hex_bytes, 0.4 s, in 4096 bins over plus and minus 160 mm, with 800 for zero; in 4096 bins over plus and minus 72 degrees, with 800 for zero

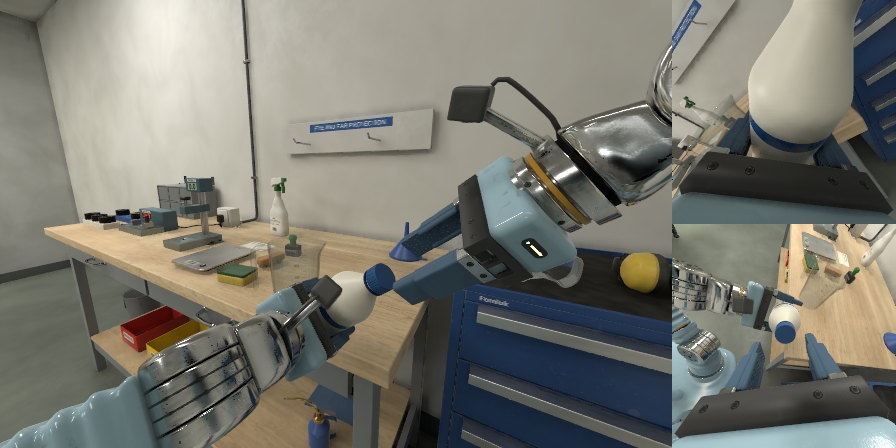R 84 100 255, -56 64 52, 31 -42 85, 58. L -7 215 365, 44 21 87, 49 76 -43, 72. Camera 1208, 0 21 98, 100 0 0

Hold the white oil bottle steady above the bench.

8218008178017FD7F86207F98047DA7F180081D557
